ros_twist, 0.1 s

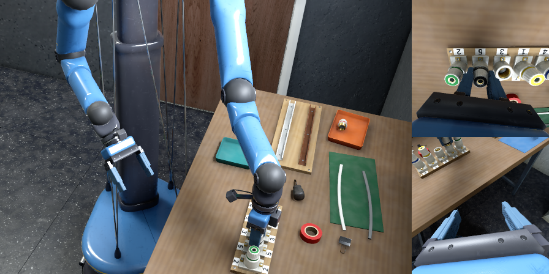R 362 -142 880, 71 28 -65, 40 -92 3, 94. L 663 115 868, 0 0 -100, -68 74 0, 33. Base. Camera 1441 -435 1959, -70 33 -63, 37 93 8

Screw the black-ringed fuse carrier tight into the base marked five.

right_twist: {linear: {x: 0.000, y: 0.000, z: 0.000}, angular: {x: 0.00, y: 0.00, z: 0.00}}
right_gripper: {position: 0.094}
left_twist: {linear: {x: 0.000, y: 0.000, z: -0.004}, angular: {x: 0.00, y: 0.00, z: -2.09}}
left_gripper: {position: 0.000}
cmd_vel: {linear: {x: 0.000, y: 0.000}, angular: {z: 0.00}}
